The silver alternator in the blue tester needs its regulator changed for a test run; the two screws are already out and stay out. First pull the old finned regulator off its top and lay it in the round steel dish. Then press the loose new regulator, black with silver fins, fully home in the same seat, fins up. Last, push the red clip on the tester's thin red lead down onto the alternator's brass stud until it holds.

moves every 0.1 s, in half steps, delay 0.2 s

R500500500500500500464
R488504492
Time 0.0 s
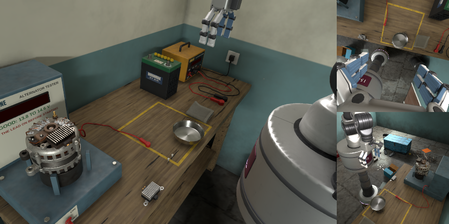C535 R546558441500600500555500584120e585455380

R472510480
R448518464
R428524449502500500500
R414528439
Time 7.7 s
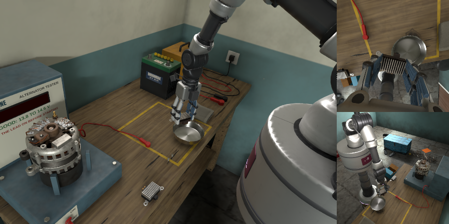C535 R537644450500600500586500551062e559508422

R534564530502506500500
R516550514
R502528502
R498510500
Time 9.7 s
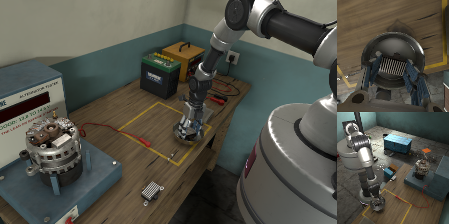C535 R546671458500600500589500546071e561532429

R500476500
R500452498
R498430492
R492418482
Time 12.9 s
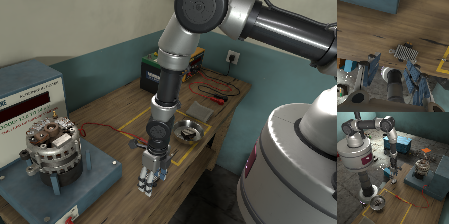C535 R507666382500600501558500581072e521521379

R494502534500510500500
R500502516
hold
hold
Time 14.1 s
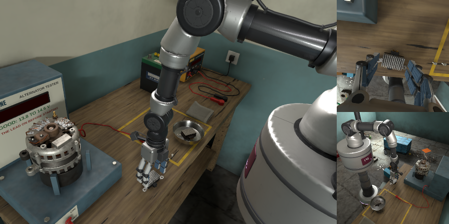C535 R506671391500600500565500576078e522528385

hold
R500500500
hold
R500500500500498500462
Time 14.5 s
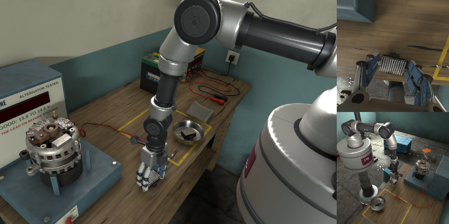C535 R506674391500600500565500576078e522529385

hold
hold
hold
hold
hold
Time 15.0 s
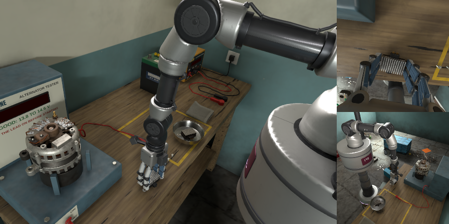C535 R506674391500600500564500577062e522529385

R500498500
R500478500
R498452498
R496422498
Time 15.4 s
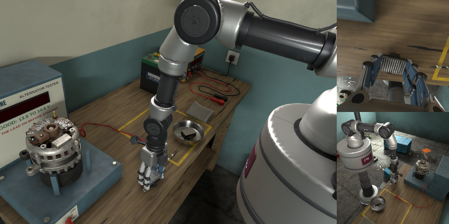C535 R506674391500600500564500577062e522528385

R494406494500498500500
R488408492500486500500
R484418488500470498500
R480432484500452498500
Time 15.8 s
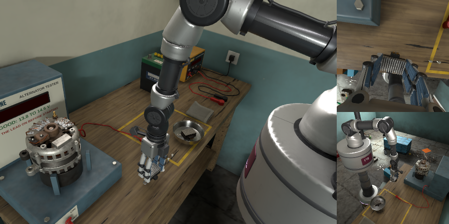C535 R505659391499600500563500577062e524513383

R478442482498440498500
R474444480498434498500
R470438480500432498500
R468434478500430498500
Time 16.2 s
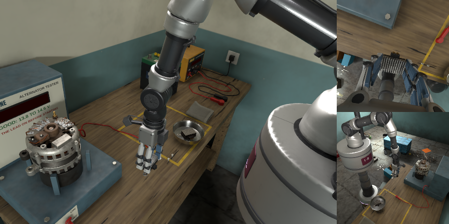C535 R502645387501600500535500594062e527502378

R468434476500432498500
R468436476498432498500
R468436478498432498500
R468434476498430498500
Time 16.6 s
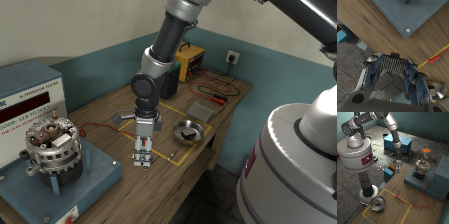C535 R495633383502600500489500599062e529494372

R468434476500430498500
R468434476500432498500
R470436476500432498500
R468436478500432498500
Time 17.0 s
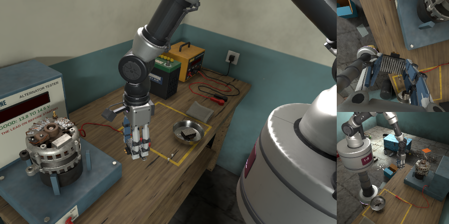C535 R489620378503600501445501583062e532487367

R468440478500432498500
R466448482498432498500
R464454484498430498500
R460460486498430498500
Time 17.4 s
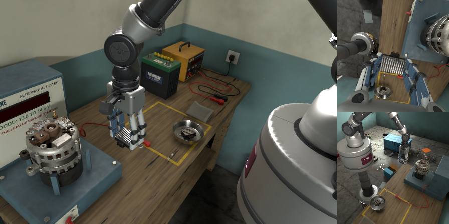C535 R483608374504600503413502550062e535482363

R456466486500432498500
R444470486502432500500
R434476488502432500500
R426484491502432500500
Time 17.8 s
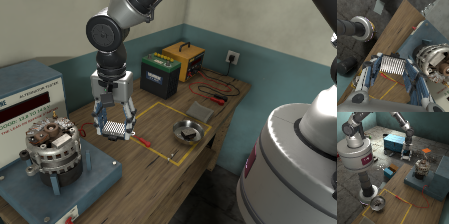C535 R475600371504600504400504505062e534483360

R424494493500432500500
R424502495502432500500
R424506497502430500500
R428506499502432502500
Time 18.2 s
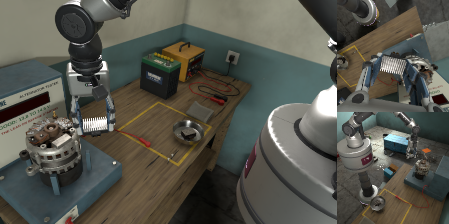C535 R461597369502600506409505460062e528491358

R430508500500434502500
R444512500500446502500
R460518500502458500500
R474528500502476500500
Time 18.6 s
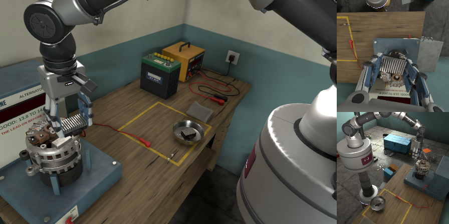C535 R447599369499600507435505424062e522503358

R484534500
R492528500
hold
R500500500
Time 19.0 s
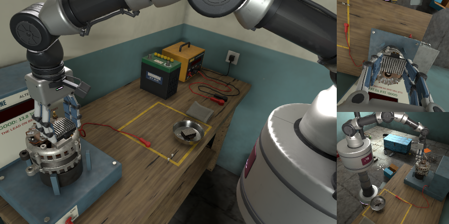C535 R442604369499600508447506415062e519511358

hold
hold
R498506500
R498510502
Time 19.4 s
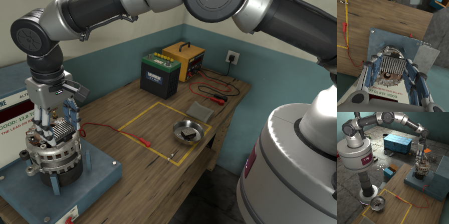C535 R442605369498600508447506415062e519511358

R500514502
R500512502
R498512502
R496512502
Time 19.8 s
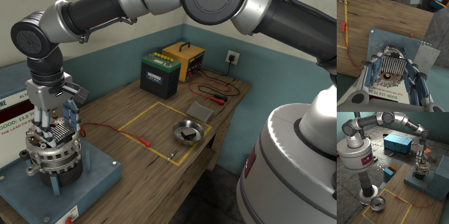C535 R442607369498600508447506415062e519512358

R498514502
R500516502
R500516502
R500518502
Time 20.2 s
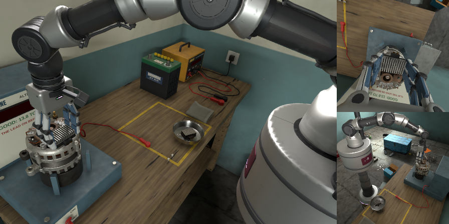C535 R441610369498600508447506416062e518514358

hold
hold
R500512500
R500508500
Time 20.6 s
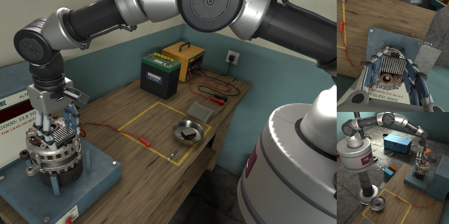C535 R441610370498600508447505415062e518515358

R500506500
hold
hold
R500506500500500500510
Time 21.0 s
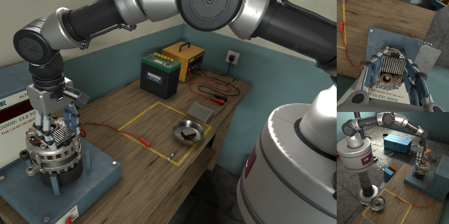C535 R441610370498600508447505415062e518514358

hold
hold
hold
R502486498
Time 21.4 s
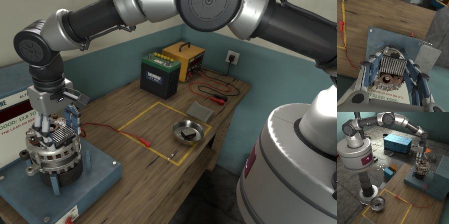C535 R441611370498600508447505415072e518515358

R502464498
R508442500500504500500
R520428506498514500500
R536428516496532498500
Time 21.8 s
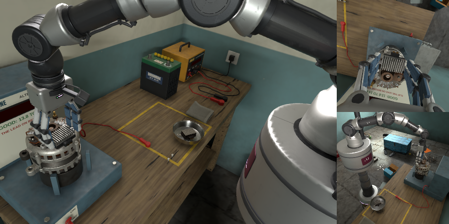C535 R442605369498600508446505416072e519510358

R554434526496552498500
R566440536496566498500
R572442541496572498500
R576454547494572498500
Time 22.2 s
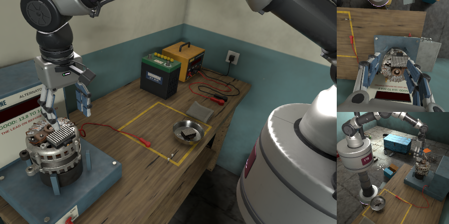C535 R451592374500600506424504436072e526495361

R578474555494572496500
R570498556496570498500
R552514548498570500500
R538530540498570504500
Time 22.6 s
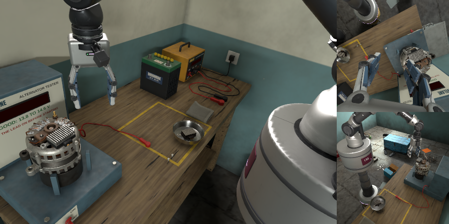C535 R466586384503600501402503479072e535484367

R532546540498570504500
R534562548498572506500
R536572554498572506500
R536578556498572506500
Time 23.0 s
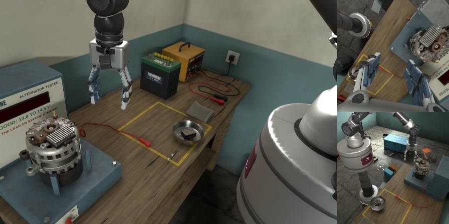C535 R473594392500600499404500527072e537483373

R536578554498570506500
R536578554500570506500
R536580556500572506500
R536580556498572506500
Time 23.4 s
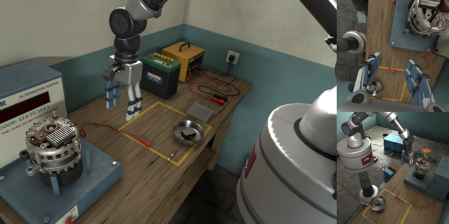C535 R480609403495600499427497569072e536487381

R536578554498570506500
R536578554500570506500
R538578556500570504500
R536578556498570506500
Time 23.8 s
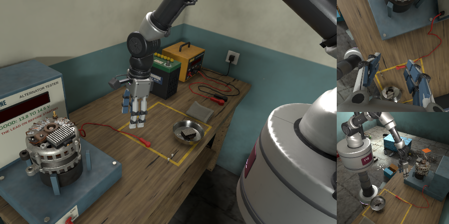C535 R487625414491600501468496595072e535495389

R536578556498572506500
R536578556500572506500
R536578556500570506500
R534572550500570506500
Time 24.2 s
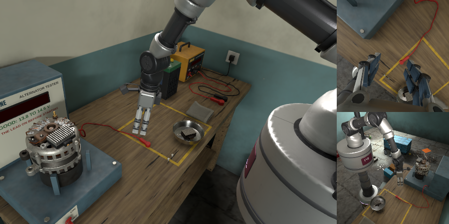C535 R494641425489599505517497599072e535506398

R530566544498572506500
R524562538500560506500
R520568532500540504500
R514570524500520502500
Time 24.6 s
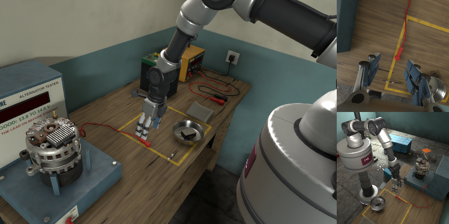C535 R499654434488599509559500581072e536517405

R506562516
R502542508
R500520502
hold
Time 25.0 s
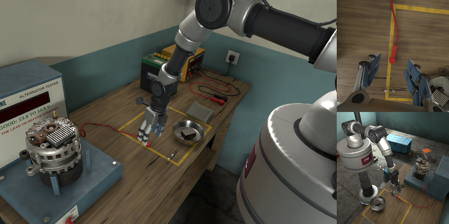C535 R501666438488599510566500575072e536529408

hold
R498516498500498498466
R496532498498498496500
R498540496
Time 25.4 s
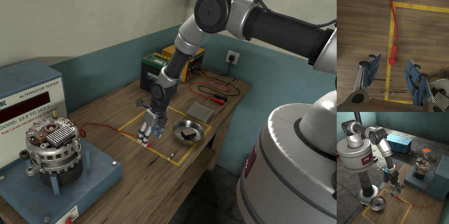C535 R501667438488599510566500575072e536530408

R498534500
R502522500
hold
hold
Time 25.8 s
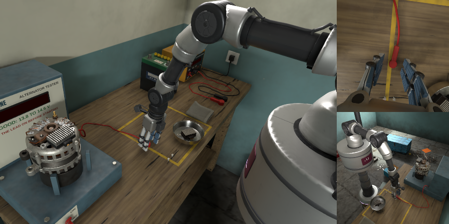C535 R501674438490599509565500576044e536537408

hold
hold
R500500500500498500462
hold
hold
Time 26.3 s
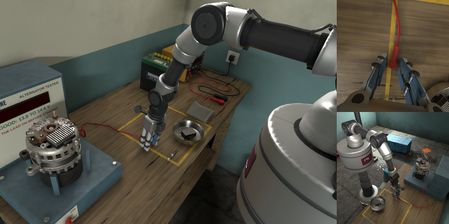C535 R501674438490599509565500576036e536537408

hold
hold
hold
hold
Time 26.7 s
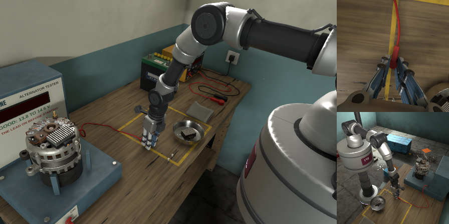C535 R501674438490599509565500576019e536537408

hold
R500488500
R500466500
R494438498
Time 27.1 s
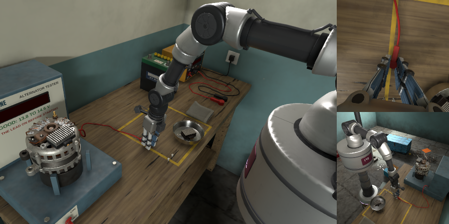C535 R501674438490599509565500576019e536537408

R488416492
R474404482500502500500
R456404472
R442410462502504500500
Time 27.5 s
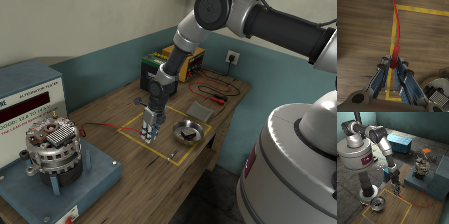C535 R499659436489599510565500576019e535523406

R434412456502504500500
R430414454502504500500
R430414454502504500500
R430416456
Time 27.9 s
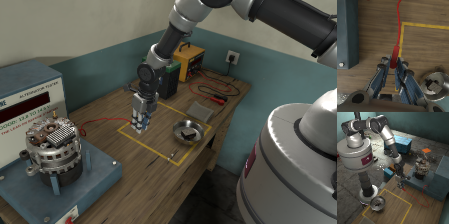C535 R487642428490599511567499574019e532510396

R430416456502502502500
R432416456502504502500
R430414454
R430416454502504502500
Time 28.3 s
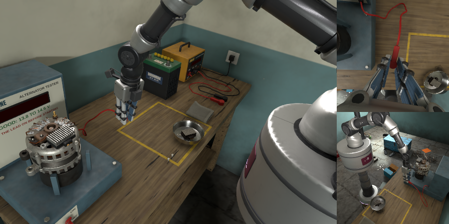C535 R473625419489599513569498573019e530502387

R430418454
R430416456502504500500
R430414456
R428422451502504502500
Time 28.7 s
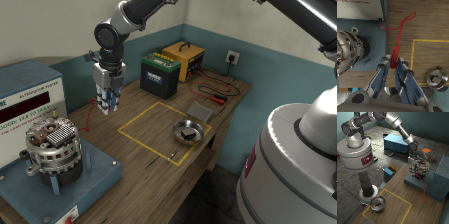C535 R460609410489598515570497571019e529497378

R422432447
R416452443502504502500
R410474441
R414502445502502500500
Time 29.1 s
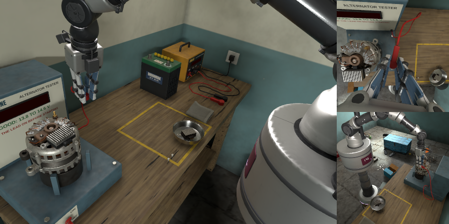C535 R445595400489598516572497569019e525500371

R424520455502502502500
R448536472502502502500
R470542488
R486536498
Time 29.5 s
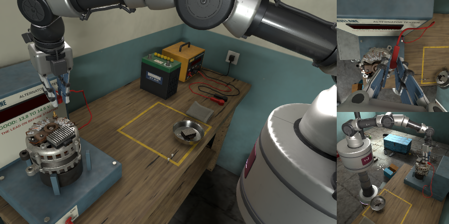C535 R431597391490598517574495568019e517522366

hold
R498506500
hold
hold
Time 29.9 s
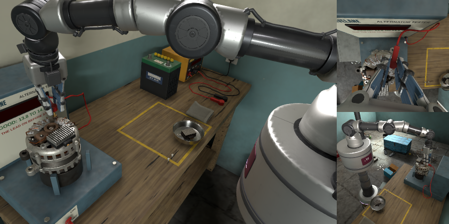C535 R429602391490598517573496568019e516530366

hold
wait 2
R500502500
R500506500
R500508500
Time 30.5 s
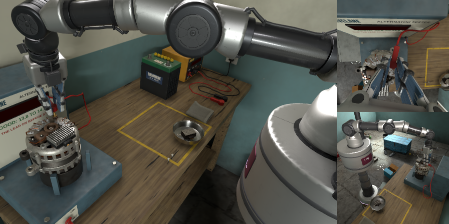C535 R429602391489598517573496568019e516529366

R500508500
R498510500
R498512500
hold
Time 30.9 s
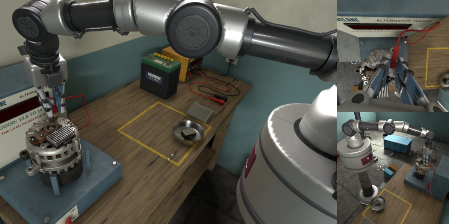C535 R429604391489598517573496568019e516530366

R500504500
hold
hold
hold
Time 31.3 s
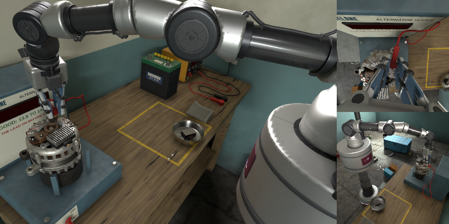C535 R429605391489598517573496568019e516531366

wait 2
R500508502
R500516502
R500524502
R500522500
R502528502
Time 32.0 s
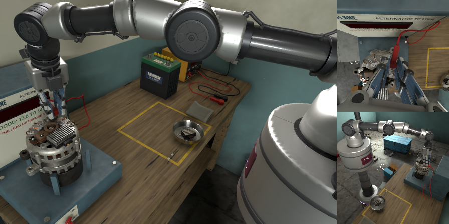C535 R429606391489598517573496568019e516532366

R500532502
R500534502
R502530502
R504522500
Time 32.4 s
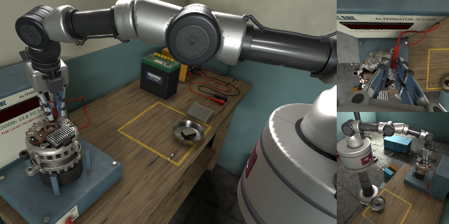C535 R429607391488598518573497568019e516535366

R504512500
R504506500
R504500500
R504498500
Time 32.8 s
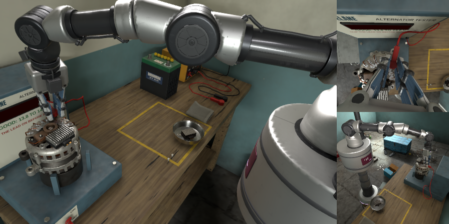C535 R429607391488598518573496568019e516533366

R504494498
R502494498
hold
hold
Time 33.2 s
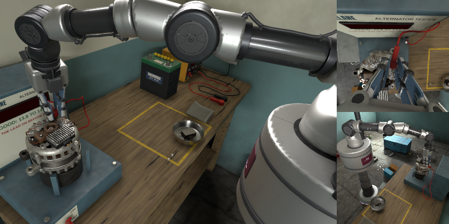C535 R429607391489598517573496568019e516532366

hold
hold
hold
R500494498500500500523
